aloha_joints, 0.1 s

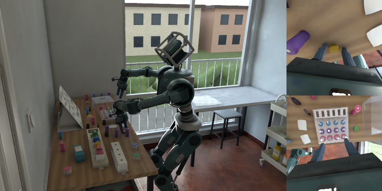R joints 73 69 -67 118 -105 90 26, 444 -317 200, 26 -4 -96, 33 -94 13, 62. L joints 75 4 -102 74 88 -84 41, 409 -16 18, -20 12 -97, -52 -85 0, 50. Torso joints 372. Base. Camera 431 1626 853, -9 -94 -32, -100 10 1
[1.316, 0.067, -1.773, 1.297, 1.535, -1.469, 0.708, 0.46, 1.269, 1.211, -1.173, 2.055, -1.830, 1.568, 0.454, 0.57, 0.372, 0.000, 0.000, 0.000]

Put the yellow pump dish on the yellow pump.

[1.315, 0.067, -1.772, 1.298, 1.534, -1.468, 0.712, 0.46, 1.269, 1.210, -1.173, 2.055, -1.830, 1.568, 0.454, 0.57, 0.372, 0.000, 0.000, 0.000]
